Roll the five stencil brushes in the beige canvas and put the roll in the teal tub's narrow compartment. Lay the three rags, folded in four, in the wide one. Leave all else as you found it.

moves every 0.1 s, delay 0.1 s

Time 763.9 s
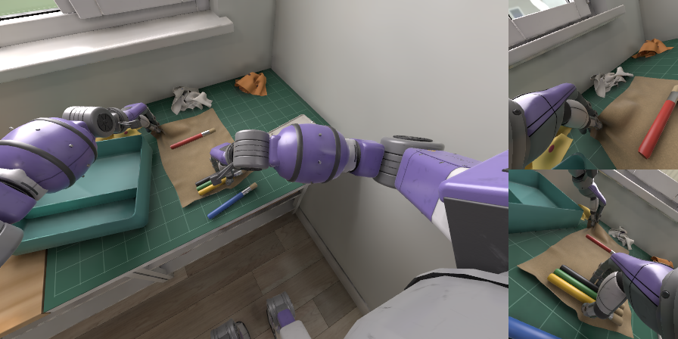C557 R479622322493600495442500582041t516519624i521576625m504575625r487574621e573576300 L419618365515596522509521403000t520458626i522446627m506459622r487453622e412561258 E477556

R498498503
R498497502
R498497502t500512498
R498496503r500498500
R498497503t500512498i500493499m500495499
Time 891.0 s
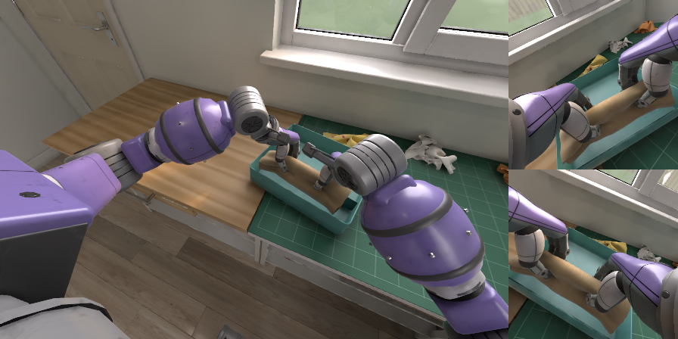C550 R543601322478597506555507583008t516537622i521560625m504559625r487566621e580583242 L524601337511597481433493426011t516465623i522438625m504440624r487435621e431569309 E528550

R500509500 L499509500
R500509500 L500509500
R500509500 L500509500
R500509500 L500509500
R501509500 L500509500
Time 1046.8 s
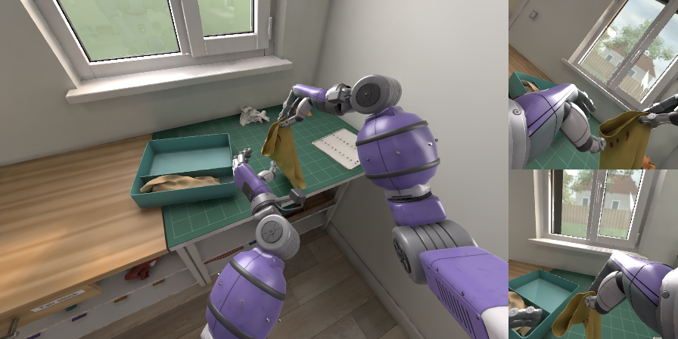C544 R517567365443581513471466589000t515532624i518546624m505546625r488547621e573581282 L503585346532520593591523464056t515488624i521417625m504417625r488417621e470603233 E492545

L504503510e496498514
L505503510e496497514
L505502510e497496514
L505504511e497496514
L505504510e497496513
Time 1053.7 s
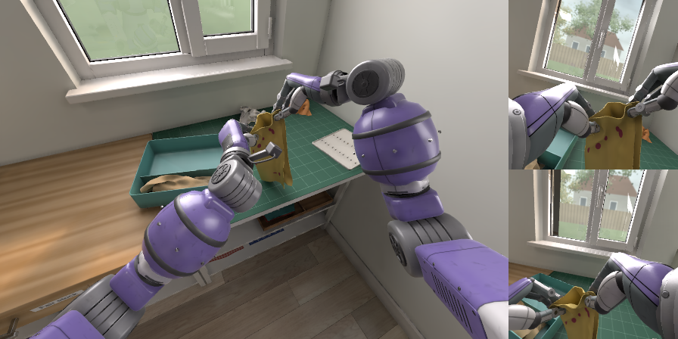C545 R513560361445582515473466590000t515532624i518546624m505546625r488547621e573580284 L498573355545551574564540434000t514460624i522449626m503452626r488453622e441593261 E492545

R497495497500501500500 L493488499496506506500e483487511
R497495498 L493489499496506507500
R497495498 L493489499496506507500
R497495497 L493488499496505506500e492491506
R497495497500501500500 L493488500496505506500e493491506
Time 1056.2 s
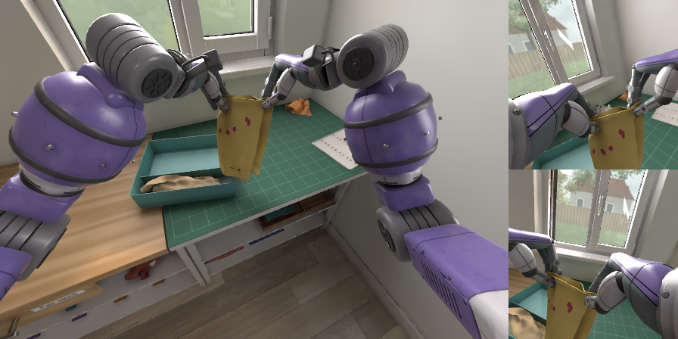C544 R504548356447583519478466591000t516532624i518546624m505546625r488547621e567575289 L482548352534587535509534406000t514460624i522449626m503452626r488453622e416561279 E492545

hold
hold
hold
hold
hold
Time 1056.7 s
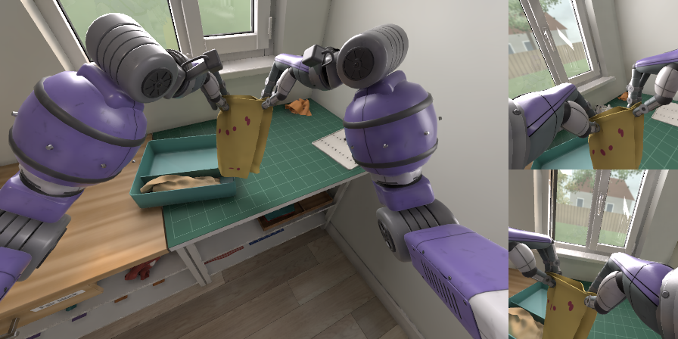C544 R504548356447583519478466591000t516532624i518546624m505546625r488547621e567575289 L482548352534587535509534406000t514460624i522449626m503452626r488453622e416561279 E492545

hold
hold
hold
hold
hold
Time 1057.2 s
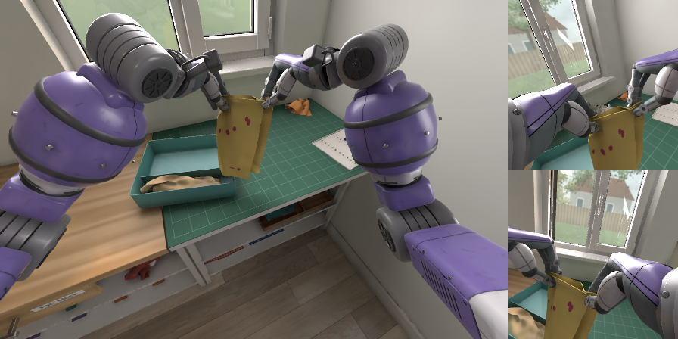C544 R504548356447583519478466591000t516532624i518546624m505546625r488547621e567575289 L482548352534587535509534406000t514460624i522449626m503452626r488453622e416561279 E492545

hold
hold
hold
hold
hold
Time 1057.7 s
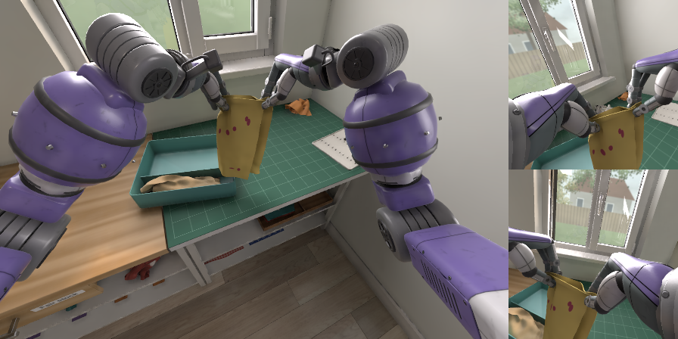C544 R504548356447583519478466591000t516532624i518546624m505546625r488547621e567575289 L482548352534587535509534406000t514460624i522449626m503452626r488453622e416561279 E492545

R499500499 L496500498
R495500496 L493500495
R490500492 L488499492500499501500
R487500489499500499500 L485499490
R485500488 L483499488499499501500
R485500488 L484500487499499501500
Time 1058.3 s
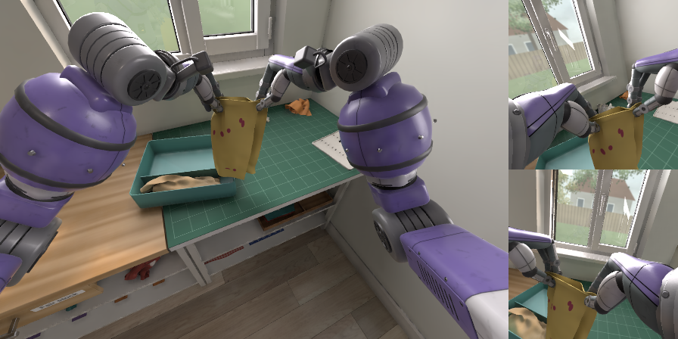C544 R500548352447583518478466591000t516532624i518546624m505546625r488547621e565576290 L478548349533588535509534406000t514460624i522449626m503452626r488453622e413561277 E492545

R485500488 L483499487499499502500
R485500488 L484500488
R485499488 L484500488
R485500488499500500500 L483500488500499501500
R485500488 L484499488499499502500
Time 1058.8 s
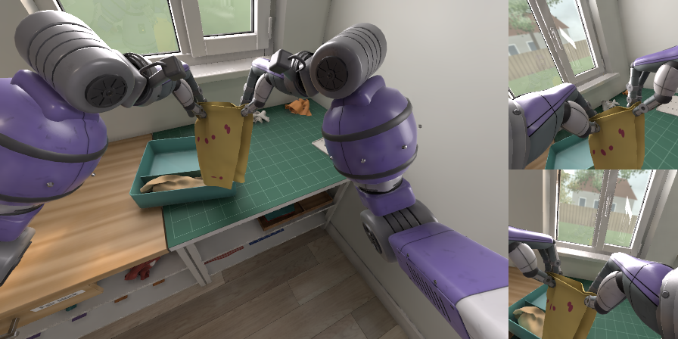C544 R492548346448583518478466592000t516532624i518546624m505546625r488547621e560577290 L470548342531589534509533406000t514460624i522449626m503452626r488453622e407561272 E492545

R484500488 L484499488
R485499488 L484499488499500502500
R484499487 L484500487
R484500488 L484500488499499501500
R484500488499500499500 L484500488499499501500e485495487
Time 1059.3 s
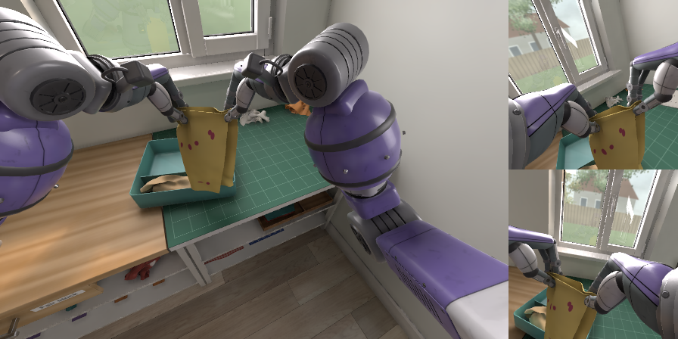C544 R484547340447583517478467592000t516532624i518546624m505546625r488547621e555577291 L462548336528590534509533406000t514460624i522449626m503452626r488453622e400561267 E492545

R485499488e494496504 L485499488499500502500
R485499488e499492506 L485498487500500502500
R484500487e499493505 L485499487
R484500487e498493506 L484500488499499501500
R484499488e498491507 L484500488499499502500
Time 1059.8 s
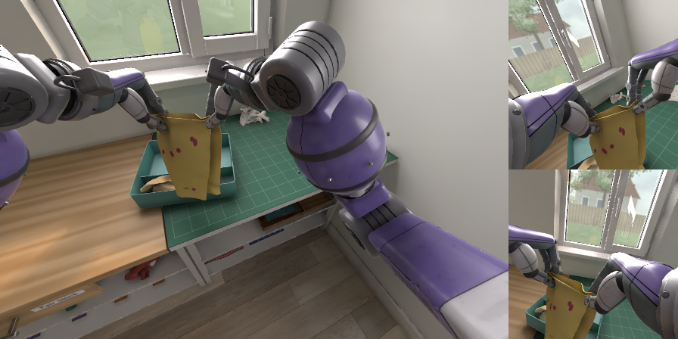C544 R476547333448584517478468592000t516532624i518546624m505546625r488547621e552575293 L454547330525591534509532406000t514460624i522449626m503452626r488453622e393559259 E492545

R485499488499500500500e496492506 L485499488
R485499488e496491506 L486499488499500502500
R484500488e497489507 L485499489
R488500491e499489507 L488500491499500501500
R492500493e500492505 L492500493
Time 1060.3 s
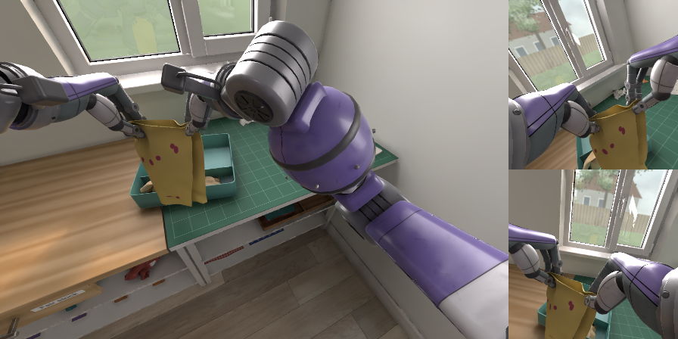C544 R467547327448584516478469592000t516532624i518546624m505546625r488547621e550570297 L446547323522592533509531405000t514460624i522449626m503452626r488453622e387557251 E492545

R496500496e500495503 L496500496
hold
hold
hold
hold
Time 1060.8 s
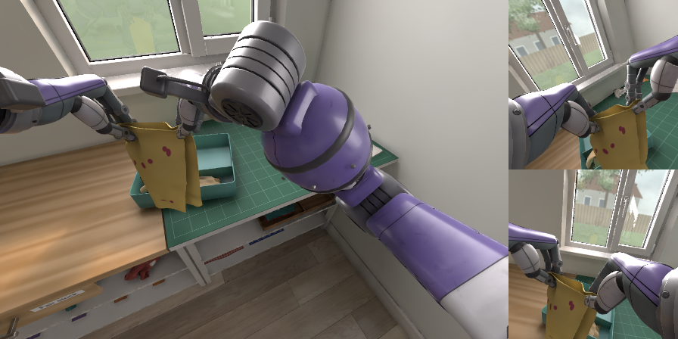C545 R467548325448584516478469592000t516532624i518546624m505546625r488547621e551568298 L445548321521592532509531405000t514460624i522449626m503452626r488453622e387557248 E492545

hold
B501500500
B508505500
B519513500
B531521500
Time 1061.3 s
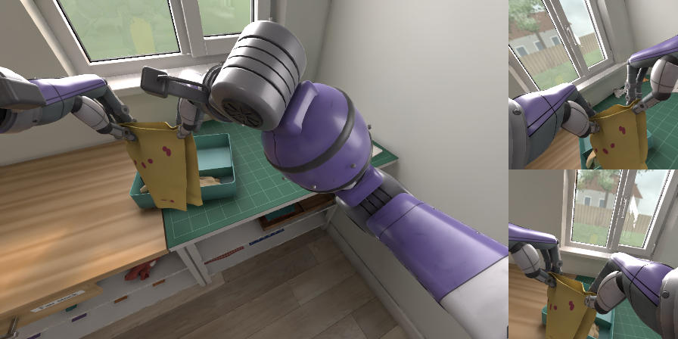C544 R465546325448584516478469592000t516532624i518546624m505546625r488547621e549568299 L443547322521592532509531405000t514460624i522449626m503452626r488453622e384556250 E492545

R496502504 L496502504 B540528499
B545531499
B547532499
B543529500
B535524500
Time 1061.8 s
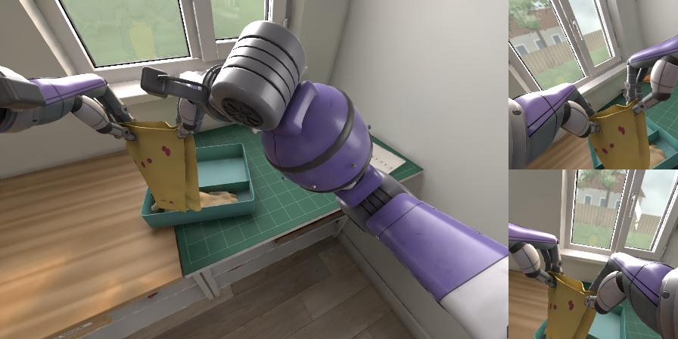C545 R464549328448584516478469592000t516532624i518546624m505546625r488547621e549570301 L442549324522592532509531405000t514460624i522449626m503452626r488453622e384558252 E492545

B525517500
B513509500
hold
hold
hold
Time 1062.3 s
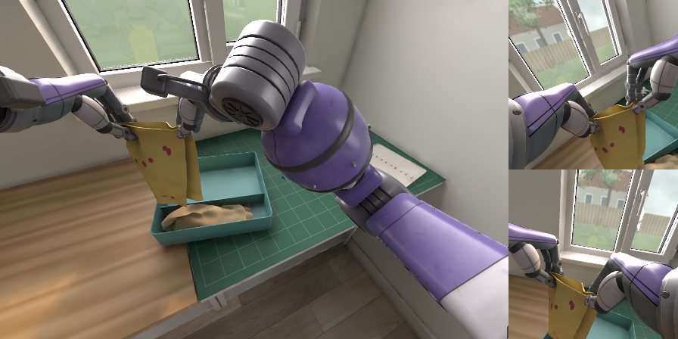C546 R466552325448584516478469593000t516532624i518546624m505546625r488547621e551572298 L445552322522592532509531405000t514460624i522449626m503452626r488453622e386560248 E492545

hold
hold
hold
hold
hold
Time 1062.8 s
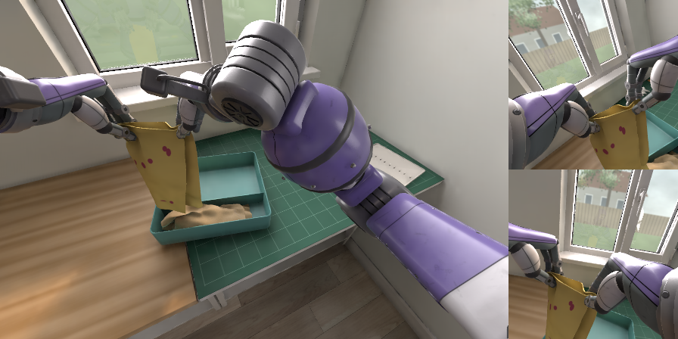C545 R468549327448584516478469592000t516532624i518546624m505546625r488547621e553570299 L447549323522592532509531405000t514460624i522449626m503452626r488453622e388558250 E492545

E501500
E511500
E529500
E542500
E540500
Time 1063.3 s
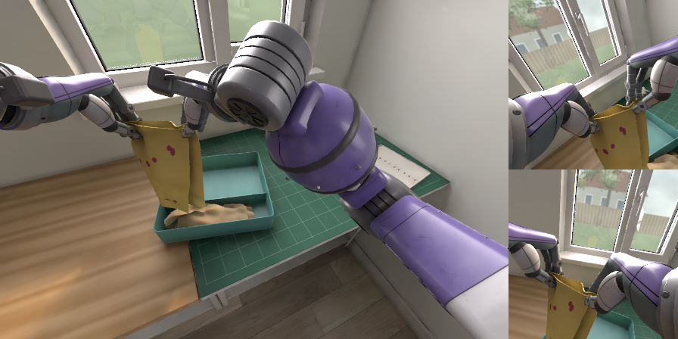C545 R470549327448584517480469593000t516532624i518546624m505546625r488547621e554570298 L448549324522592532507531405000t514460624i522449626m503452626r488453622e388558252 E494545

hold
hold
hold
hold
hold
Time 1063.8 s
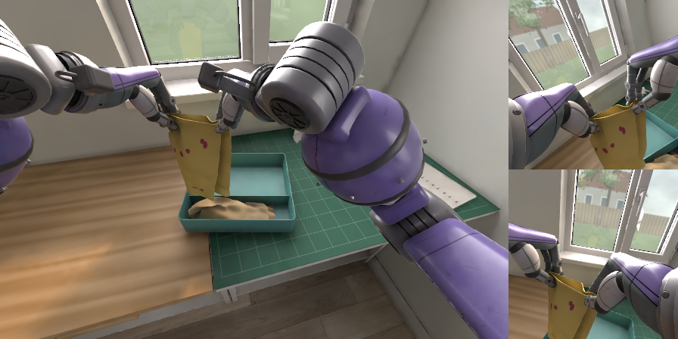C545 R484553332451584524494469595000t516532624i518546624m505546625r488547621e563574292 L462553332527592528493531405000t514460624i522449626m503452626r488453622e392562270 E502545

hold
hold
hold
hold
hold
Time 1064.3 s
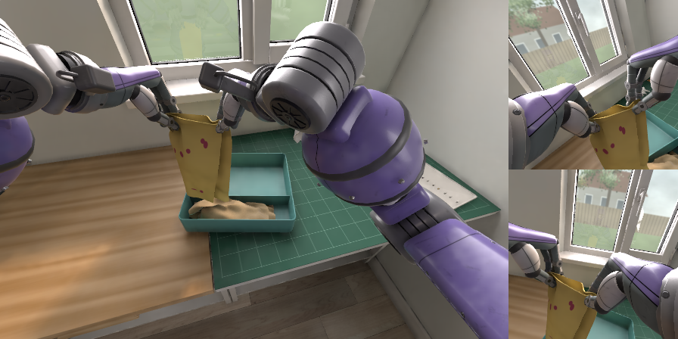C545 R484553332451584524494469595000t516532624i518546624m505546625r488547621e563574291 L462553332527592528493531405000t514460624i522449626m503452626r488453622e392562270 E502545

hold
hold
hold
hold
hold
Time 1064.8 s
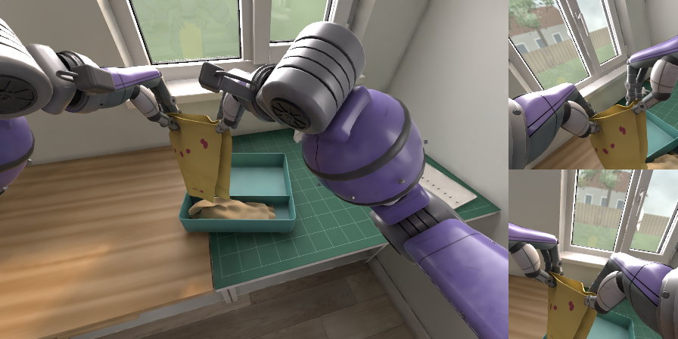C545 R484553332451584524494469595000t516532624i518546624m505546625r488547621e563574291 L462553332527592528493531405000t514460624i522449626m503452626r488453622e392562270 E502545

hold
hold
hold
hold
hold
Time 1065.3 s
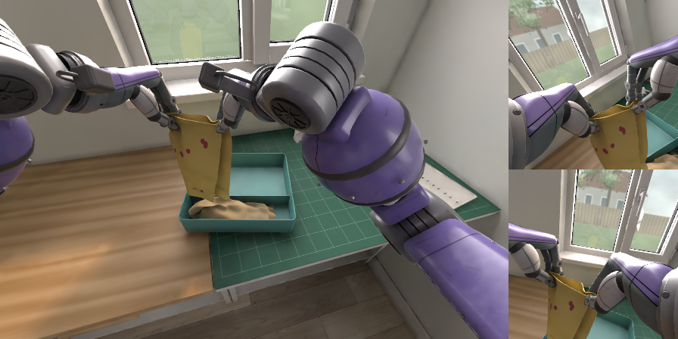C545 R484553332451584524494469595000t516532624i518546624m505546625r488547621e563574291 L462553332527592528493531405000t514460624i522449626m503452626r488453622e392562270 E502545

hold
L500501500
R500500501 L500502501
R501501502 L501503502
R501501502 L501504502
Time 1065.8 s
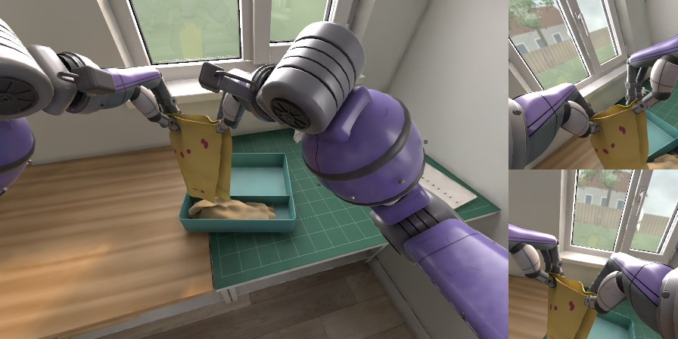C545 R484553333451584524494469595000t516532624i518546624m505546625r488547621e563574291 L462553332527592528493531405000t514460624i522449626m503452626r488453622e392562270 E502545

R501501502 L501504502
R501501503 L501504503
R501503504 L501505504
R501505505 L501507505
R501507507 L500509507
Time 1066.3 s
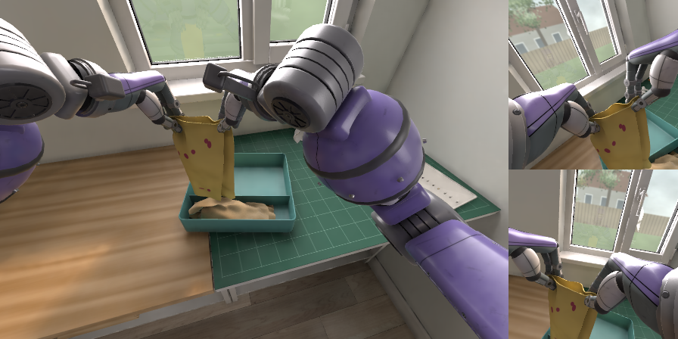C545 R484554334451584524494469595000t516532624i518546624m505546625r488547621e563574291 L463555334527592528493531405000t514460624i522449626m503452626r488453622e393563270 E502545

R500509508499500500500 L500509508
R500510509 L500510509
R500511510 L500511509
R500510510 L500510509
R500510510 L500509510500499500500
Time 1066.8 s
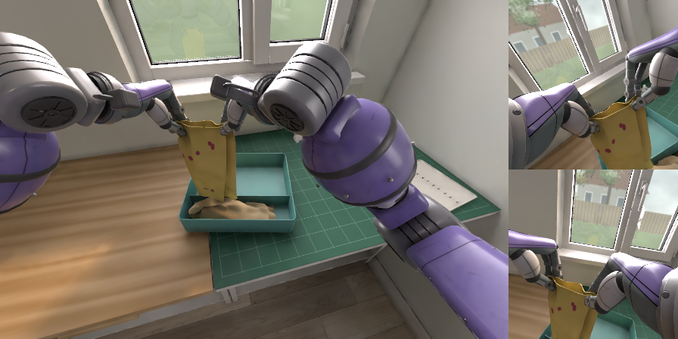C545 R485558338451584523494470595000t516532624i518546624m505546625r488547621e564576289 L463561338527592528493531405000t514460624i522449626m503452626r488453622e394566269 E502545

R501510510 L500510510
R501510510 L500511510499500501500
R500510510499500500500 L500510509
R500510510 L500510509
R500510510 L500510509
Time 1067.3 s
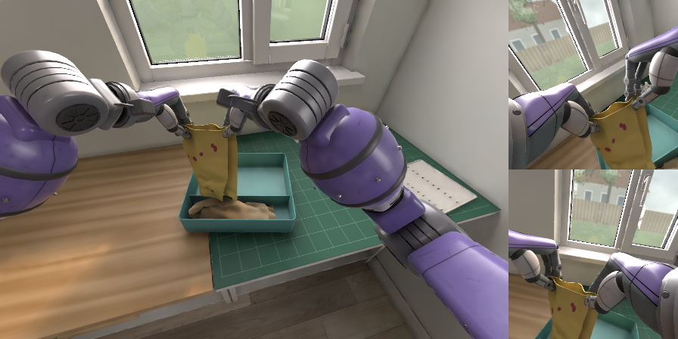C545 R485563344451584523494470595000t516532624i518546624m505546625r488547621e565578288 L462566343526593527493530405000t514460624i522449626m503452626r488453622e395568270 E502545

R500510510 L500510510
R500510510 L500510510
R501511510499500500500 L500510510499500500500
R500510510 L500509509
R500510510 L500509510
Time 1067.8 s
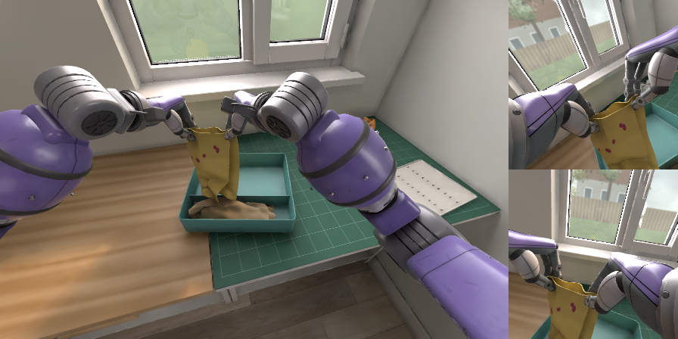C545 R484569349451585522493471596000t516532624i518546624m505546625r488547621e565580287 L462571348526593526493529405000t514460624i522449626m503452626r488453622e397571270 E502545

R500510510 L500510510
R500510510499500500500 L500510510499500500500
R500510510 L500510509
R500510510 L500509509
R500510510 L500510510
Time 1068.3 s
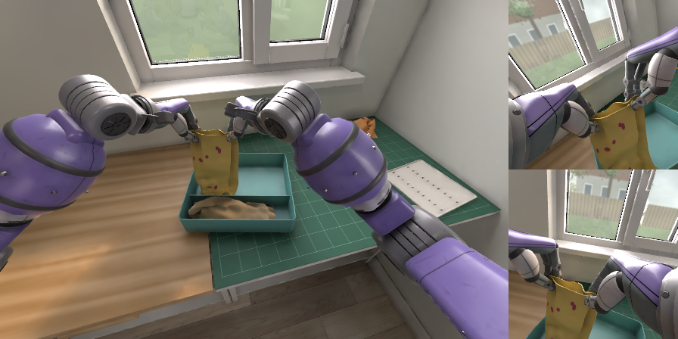C545 R485574354452585521493472596000t516532624i518546624m505546625r488547621e564580287 L462576353526593525493528404000t514460624i522449626m503452626r488453622e399572271 E502545

R500510510499500500500 L500509510499500500500
R500510510 L500510510
R501510510 L500509510
R501510510 L500510509
R500509510499500500500 L500509509499499500500
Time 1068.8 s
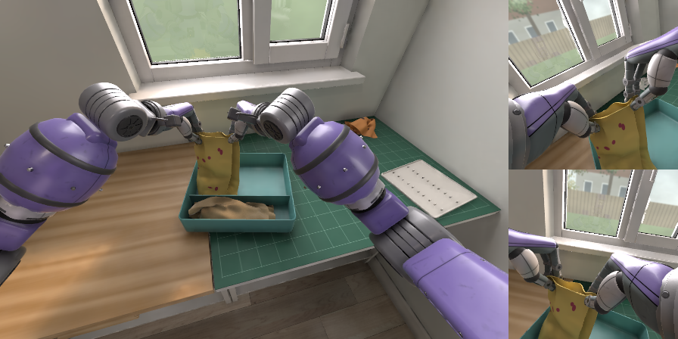C545 R485579359452585520493474596000t516532624i518546624m505546625r488547621e564581286 L463581358526594524493527404000t514460624i522449626m503452626r488453622e402574273 E502545

R500509510 L500508509
R500508510e500497502 L500508510499500500500
R501508509499500500500 L500508509
R501508509 L500508509
R500508509 L500508509499500500500
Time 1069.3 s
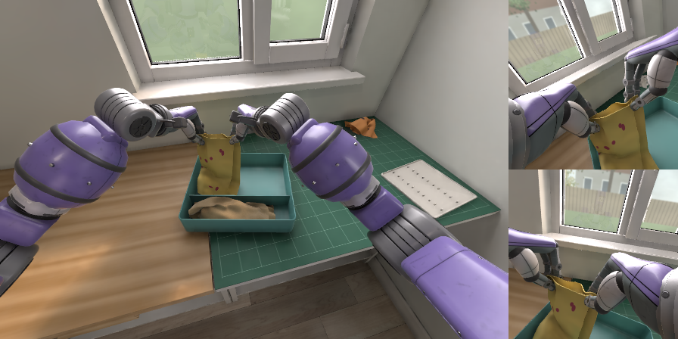C544 R484582360452585519494475597000t516532624i518546624m505546625r488547621e561578282 L462583359526594522492525404000t514460624i522449626m503452626r488453622e403573271 E502545

R500508509499500500500 L500508509
R500507509 L500507508499500500500
R500508509 L500508508
R500508509499500500500 L500507509499500500500
R501508509 L500508509
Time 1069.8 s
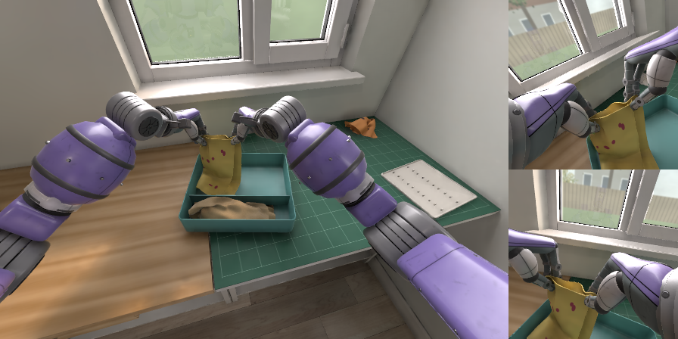C544 R484586365452586518494476597000t516532624i518546624m505546625r488547621e560578283 L462588364526594521492524403000t514460624i522449626m503452626r488453622e405574273 E502545

R501507509 L500507509
R500508509499501500500 L500508508499500500500
R500508509 L500508509
R500508508499500500500 L500508508499500500500
R500507507 L500506507
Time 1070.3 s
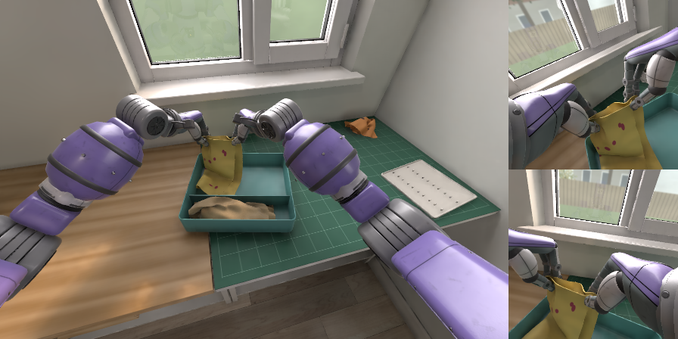C544 R484590370452586517495478597000t516532624i518546624m505546625r488547621e557577284 L462592368526595519492522403000t514460624i522449626m503452626r488453622e408574275 E502545

R500504505 L500504505
R500502503 L500502503
hold
R500500500
hold
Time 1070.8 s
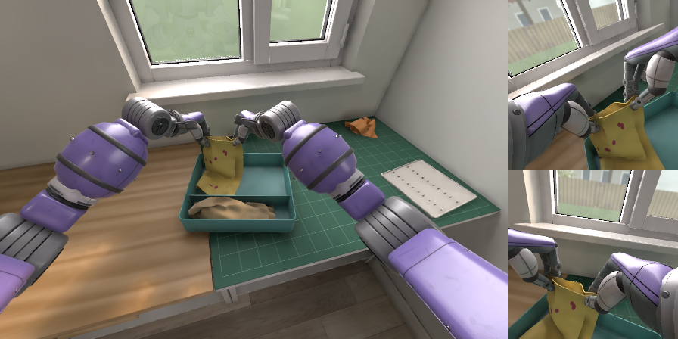C544 R484592372452586516494479598000t516532624i518546624m505546625r488547621e556576285 L462594371526595519492521403000t514460624i522449626m503452626r488453622e410575276 E502545

hold
hold
R500500499
L499499499
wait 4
R501499501
R501498502 L501500501
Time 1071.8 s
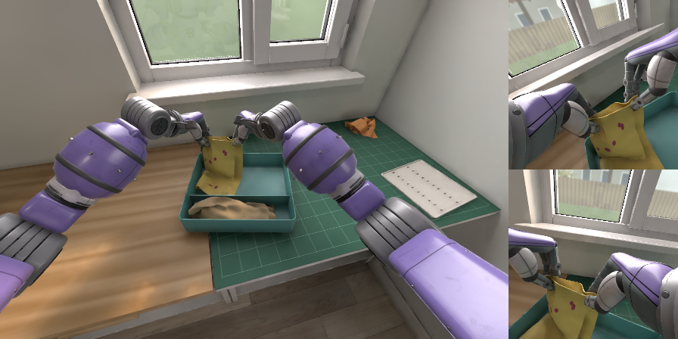C544 R484592372452586516494479598000t516532624i518546624m505546625r488547621e556576284 L462594370526595519492521403000t514460624i522449626m503452626r488453622e409575276 E502545

R502496504 L502501501
R503495505 L502501501
R503494506 L502501501
R503494506 L502501501
R502495505 L502501500
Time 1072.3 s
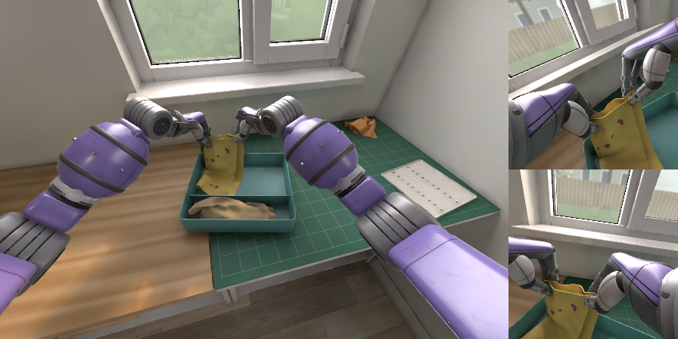C544 R485590374452586516494479598000t516532624i518546624m505546625r488547621e556575286 L463594371526595519492521403000t514460624i522449626m503452626r488453622e410575276 E502545

R502497503
R501498501 L500500500
R501499501
hold
hold
hold
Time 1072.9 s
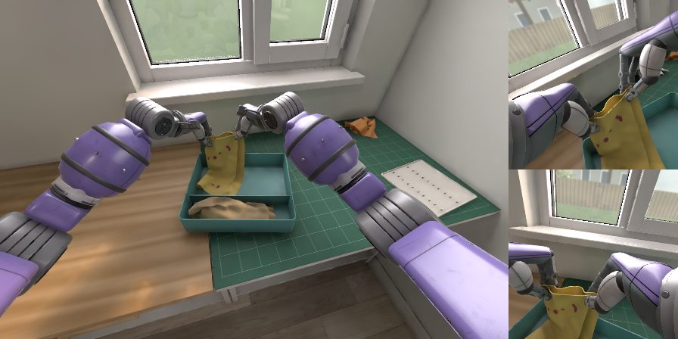C544 R486589375452586516494479598000t516531624i518546624m505546625r488547621e556573286 L464594371526595519492521403000t514460624i522449626m503452626r488453622e411575277 E502545

R500497497 L499497498
R500494494 L499493495
R500489490 L498487492
R499486487501500499500 L498483490501500500500
R498484485 L498480489e489492497
R498485485501500500500 L498481488501500500500
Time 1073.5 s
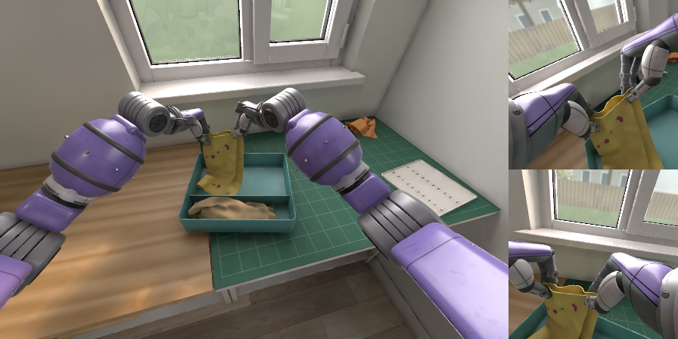C544 R485585371452586517494478597000t516532624i518546624m505546625r488547621e557574286 L463589368526595519492522403000t514460624i522449626m503452626r488453622e409574276 E502545

R498484486 L498481489501500500500
R499485486501499500500 L498482489501500500500
R499485485e507499500 L498482488
R498487483501500500500e507499499 L498483487501501500500
R498487482501500500500 L498484485
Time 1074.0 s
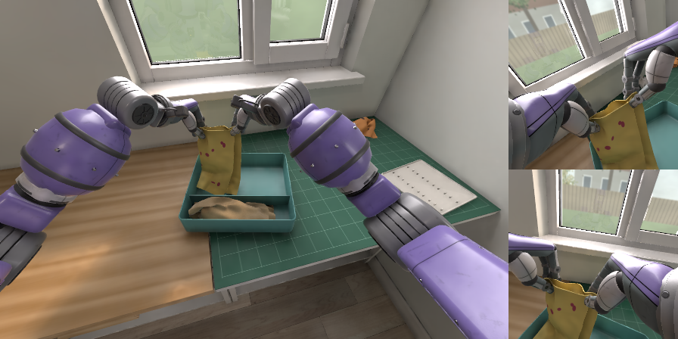C544 R484577364452586518494476597000t516532624i518546624m505546625r488547621e560574285 L462580362526594521493524403000t514460624i522449626m503452626r488453622e404571274 E502545

R498487482502500500500 L499486484501500500500
R499489482 L499488484501500500500
R499489481501500500500 L498487484502500500500
R499489481 L498487483
R498489481501500500500 L499489482501500500500
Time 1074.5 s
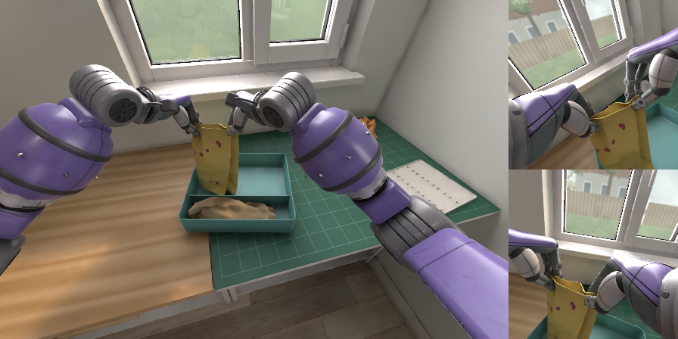C544 R484571354452585521495474596000t516532624i518546624m505546625r488547621e562575284 L461572354526594524492527404000t514460624i522449626m503452626r488453622e400569271 E502545

R499490481 L499489482
R499492481 L499491482
R500494484 L500494484
R500496489500499500500 L499497489
R500499494 L499498494
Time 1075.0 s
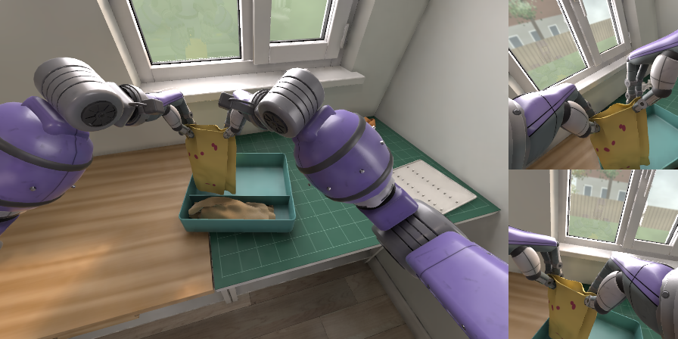C544 R483566345452585522495472596000t516532624i518546624m505546625r488547621e563576283 L461567345526593525492528404000t514460624i522449626m503452626r488453622e396567268 E502545

R500500498 L500499498
hold
hold
hold
hold
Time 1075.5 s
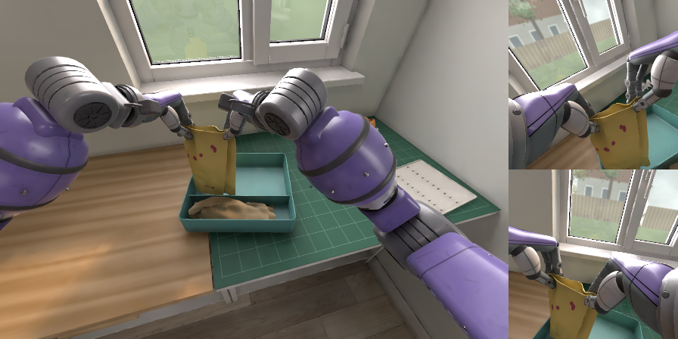C544 R483565343452585521494472596000t516532624i518546624m505546625r488547621e563576283 L461567343526593525492527404000t514460624i522449626m503452626r488453622e395567267 E502545

hold
hold
hold
hold
hold
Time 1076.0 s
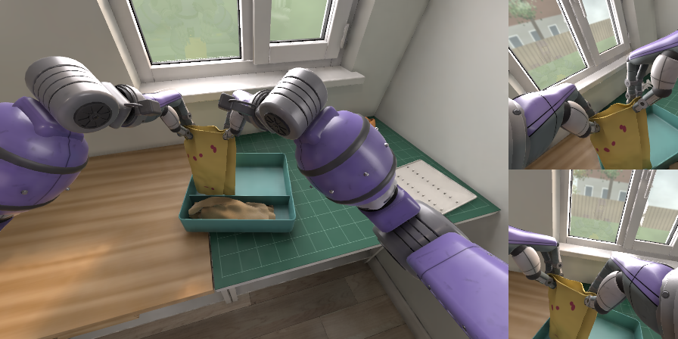C544 R483565343452585521494473596000t516532624i518546624m505546625r488547621e563576283 L461567343526593525492527404000t514460624i522449626m503452626r488453622e395567268 E502545

hold
hold
hold
hold
hold
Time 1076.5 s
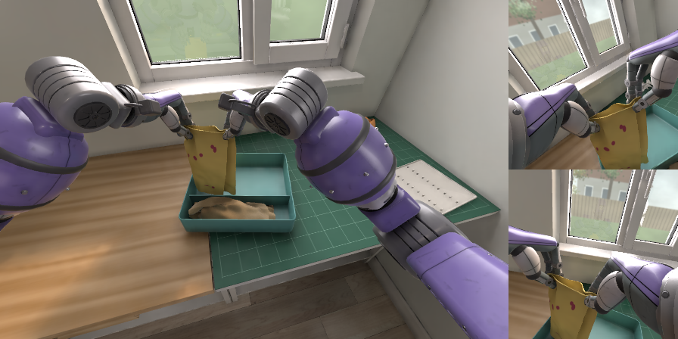C544 R483565343452585521494473596000t516532624i518546624m505546625r488547621e563576283 L461567343526593525492527404000t514460624i522449626m503452626r488453622e395567268 E502545

hold
R500500500
hold
hold
hold
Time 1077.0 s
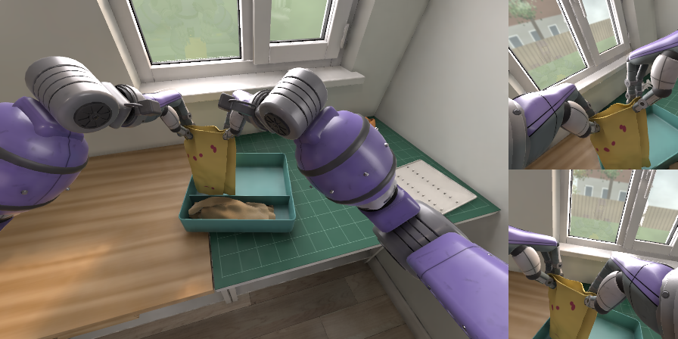C544 R483565343452585521494473596000t516532624i518546624m505546625r488547621e563576283 L461567343526593525492527404000t514460624i522449626m503452626r488453622e395567268 E502545

hold
hold
R500502500 L500501498
R500505500 L500503495
R500508500 L500505492
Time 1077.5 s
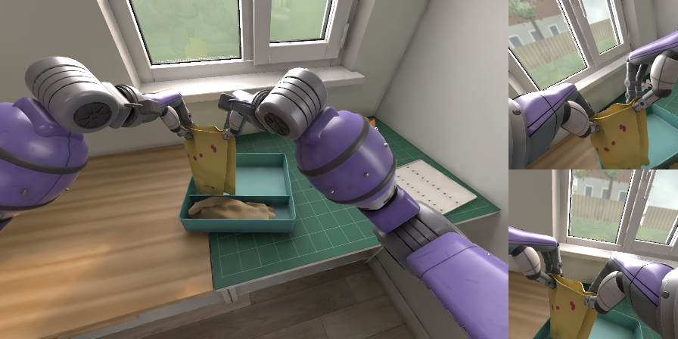C544 R483566343452585521494472596000t516532624i518546624m505546625r488547621e563576283 L461567343526593525492527404000t514460624i522449626m503452626r488453622e395567267 E502545

R500509501 L500507491
R500510503 L499508493
R501511505 L499508497
R501511507 L500509503
R501510509 L500509508
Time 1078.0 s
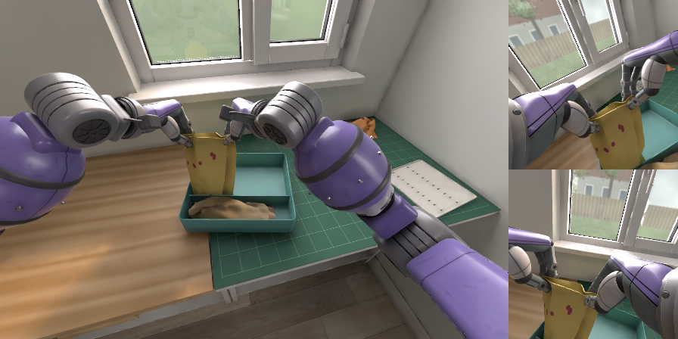C544 R483570344451585521494473596000t516531624i518546624m505546625r488547621e564579281 L461570340526593525492528404000t514460624i522449626m503452626r488453622e393569264 E502545

R501509511 L500509510
R501509511e502499501 L499509510
R501509510 L499509510
R502509510 L499509510
R502509511 L499509510
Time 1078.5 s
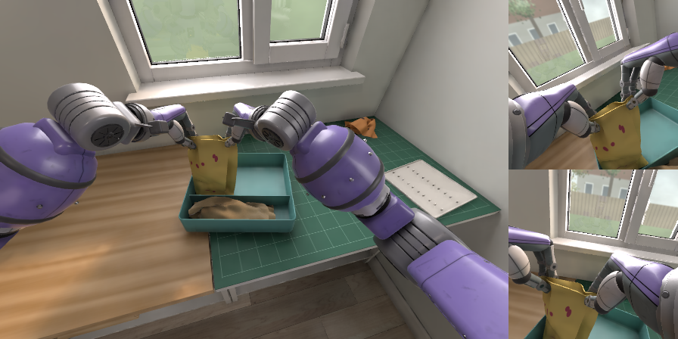C545 R483577353451585521493473596000t516531624i518546624m505546625r488547621e565581286 L462577348526593525493527404000t514460624i522449626m503452626r488453622e397573268 E502545

R501509511 L499509511
R501509511 L500509511
R501509511 L500509510
R501509511 L499509510
R501508511 L499508510
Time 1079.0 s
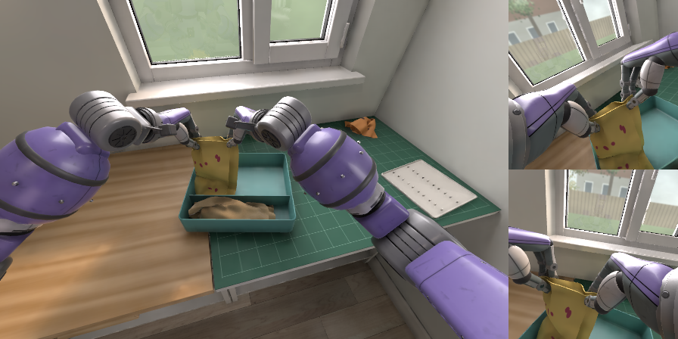C545 R483582358451585521493473596000t516531624i518546624m505546625r488547621e564582285 L462582354526593525493527404000t514460624i522449626m503452626r488453622e399575269 E502545

R501507509 L499507509
R501504507 L499504507
hold
hold
L500500500
